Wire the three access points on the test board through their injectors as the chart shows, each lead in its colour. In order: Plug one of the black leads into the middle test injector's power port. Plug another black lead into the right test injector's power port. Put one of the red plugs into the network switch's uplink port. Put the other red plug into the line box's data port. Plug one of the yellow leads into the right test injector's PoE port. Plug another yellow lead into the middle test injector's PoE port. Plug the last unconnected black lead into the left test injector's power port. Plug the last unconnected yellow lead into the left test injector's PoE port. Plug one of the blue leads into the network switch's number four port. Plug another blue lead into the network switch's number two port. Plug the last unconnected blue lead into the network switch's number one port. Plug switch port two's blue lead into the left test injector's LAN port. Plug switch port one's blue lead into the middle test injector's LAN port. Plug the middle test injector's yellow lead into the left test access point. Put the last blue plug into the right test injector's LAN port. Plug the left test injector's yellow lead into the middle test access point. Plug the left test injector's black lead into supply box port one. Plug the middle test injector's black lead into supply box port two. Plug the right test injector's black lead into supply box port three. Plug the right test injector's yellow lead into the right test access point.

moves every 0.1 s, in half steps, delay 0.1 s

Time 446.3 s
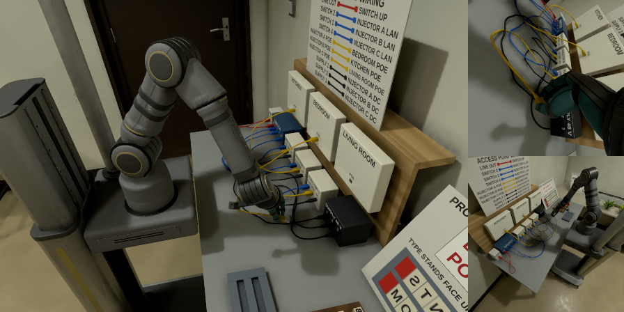C535 R524649393522597493531500595010t513528604i519550605m506550605e469540394

R547406526499450502500
R550410526501450503500
R554424526502456501500
R560444524502462501500
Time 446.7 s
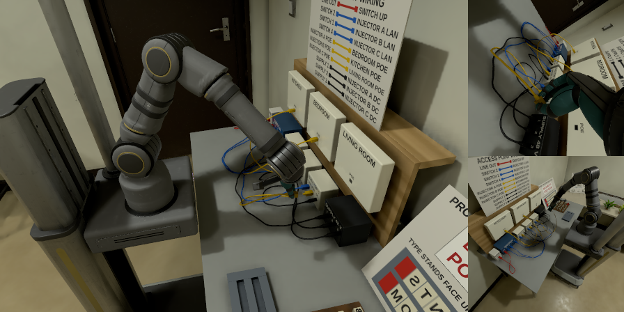C535 R532632398522598499501501600010t513528604i519550605m506550605e467539397

R562468521500472500500
R560486516500480500500
R550498510501490498500
R534502505501494498500
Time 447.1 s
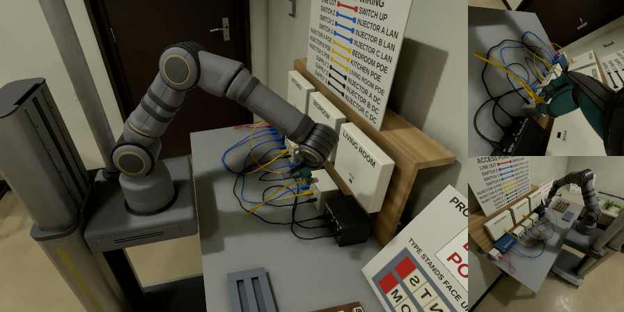C535 R543626401521598503483500599010t513528604i519550605m506550605e474544398

R517502503
hold
hold
hold
R506502501
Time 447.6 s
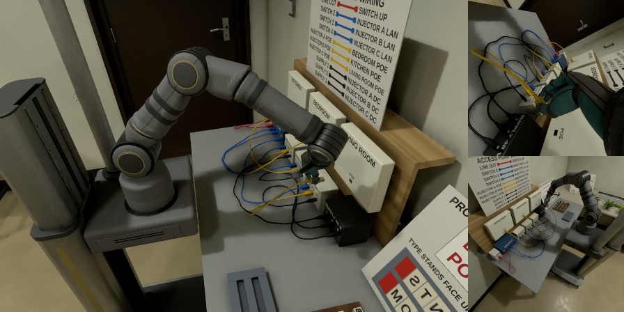C535 R546627402522598504482500598010t513528604i519550605m506550605e477547398

R515504502
R529510505
R543516506
R552520509502500501500
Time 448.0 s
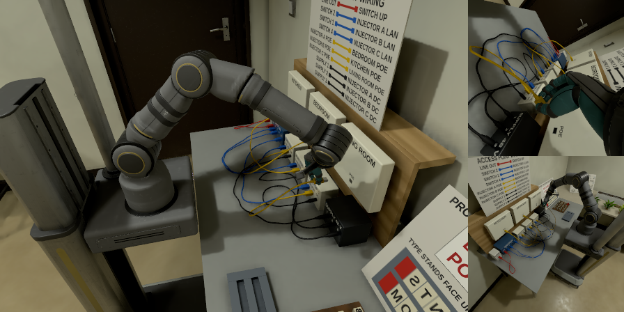C535 R550628402522597504482500598010t513528604i519550605m506550605e479548398

R557522509
R552520509
R542516507
R527510506
